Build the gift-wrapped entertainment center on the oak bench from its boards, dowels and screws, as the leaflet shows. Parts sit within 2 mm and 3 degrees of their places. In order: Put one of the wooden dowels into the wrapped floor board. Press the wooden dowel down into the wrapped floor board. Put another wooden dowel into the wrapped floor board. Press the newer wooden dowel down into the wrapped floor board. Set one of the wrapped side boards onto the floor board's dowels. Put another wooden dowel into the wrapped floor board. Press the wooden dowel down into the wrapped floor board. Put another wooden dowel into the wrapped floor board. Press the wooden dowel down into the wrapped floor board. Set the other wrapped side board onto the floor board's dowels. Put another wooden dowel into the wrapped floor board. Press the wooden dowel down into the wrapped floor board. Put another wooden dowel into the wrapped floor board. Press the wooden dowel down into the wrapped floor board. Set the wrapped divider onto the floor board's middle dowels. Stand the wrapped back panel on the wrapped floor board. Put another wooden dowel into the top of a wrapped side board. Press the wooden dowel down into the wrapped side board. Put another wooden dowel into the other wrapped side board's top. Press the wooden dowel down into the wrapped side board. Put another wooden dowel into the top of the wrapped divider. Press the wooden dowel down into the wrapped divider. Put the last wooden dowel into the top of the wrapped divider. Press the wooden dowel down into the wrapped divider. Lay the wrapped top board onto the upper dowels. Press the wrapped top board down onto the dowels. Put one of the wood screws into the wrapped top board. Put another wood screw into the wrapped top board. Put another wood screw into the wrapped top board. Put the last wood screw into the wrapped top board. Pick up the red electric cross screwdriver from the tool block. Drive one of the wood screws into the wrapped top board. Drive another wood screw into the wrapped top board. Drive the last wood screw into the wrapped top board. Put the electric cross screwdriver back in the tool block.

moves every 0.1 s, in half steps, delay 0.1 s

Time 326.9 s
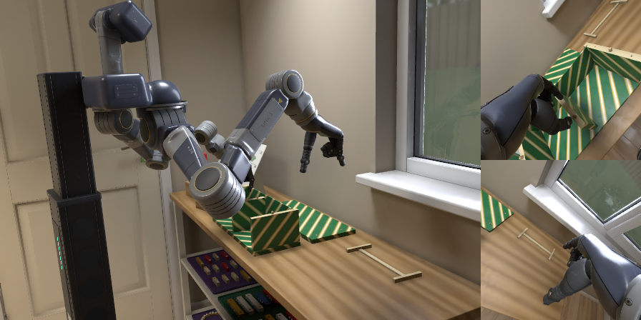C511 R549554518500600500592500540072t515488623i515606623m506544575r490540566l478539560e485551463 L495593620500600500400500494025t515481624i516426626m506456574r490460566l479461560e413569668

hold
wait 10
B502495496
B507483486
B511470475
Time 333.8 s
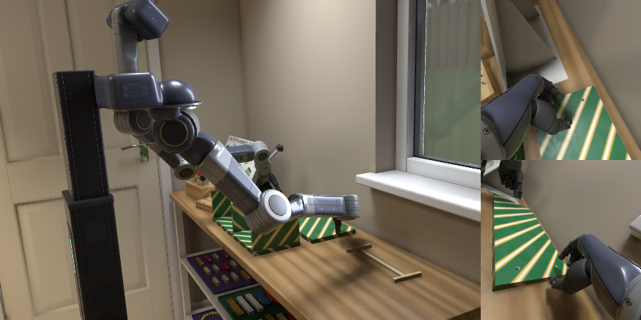C511 R575624599502587548522452585024t515519624i515574625m506544574r490540566l479539560e511579506 L531623691549587493543469415025t515481624i516426626m506456574r490460566l479461560e442574649

L497506513
hold
hold
hold
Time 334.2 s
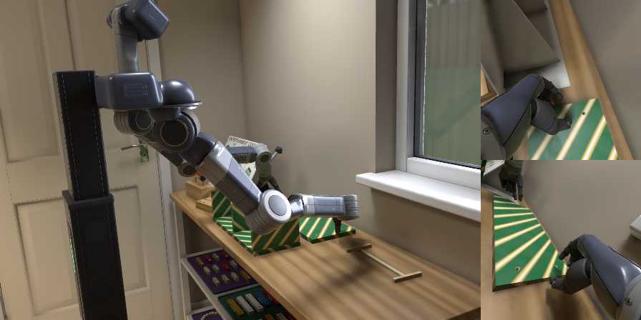C511 R575624600502588548522452585024t515519624i515574625m506544574r490540566l479539560e511579506 L531626696551586495550466420025t515481624i516426626m506456574r490460566l479461560e445572649

hold
L499498496
hold
hold
hold
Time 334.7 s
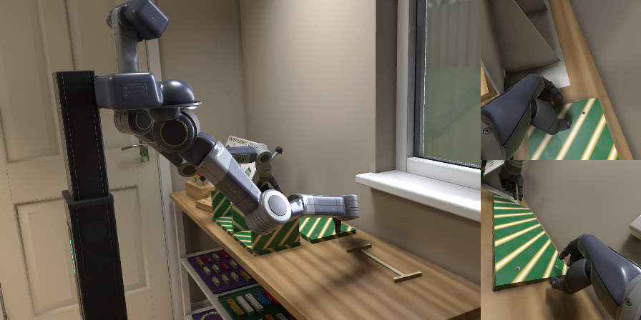C511 R575625599502588548522452585024t515519624i515574625m506544574r490540566l479539560e511579506 L531626696551586496550467420025t515481624i516426626m506456574r490460566l479461560e445572649

R498510499 L500510498500500498500
R496522499 L501520498
R496526501500500502500 L501524496
R496522501 L499520496
